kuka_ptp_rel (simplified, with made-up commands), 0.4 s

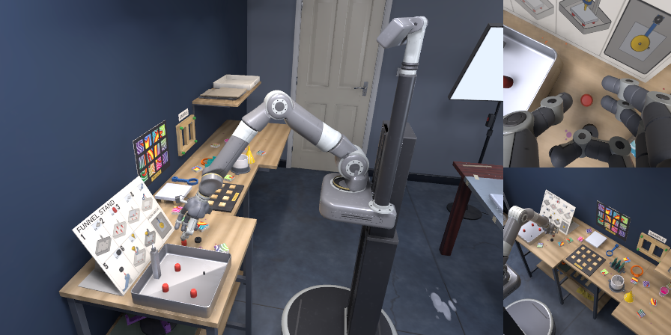R joints -11 48 9 97 -20 9 95, 719 237 72, 42 20 -88, 43 -90 0, 40, tips 0 -33 176, 30 29 178, 0 30 178, -30 -25 119. Torso joints 813. Base. Camera 150 1334 951, 22 -88 -43, -97 -25 1

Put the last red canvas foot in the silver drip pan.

PTP_REL {A1 -0.10, A2 0.09, A3 -0.19, A4 -0.12, A5 0.09, A6 0.05, A7 0.13}
GRIP(39.6)
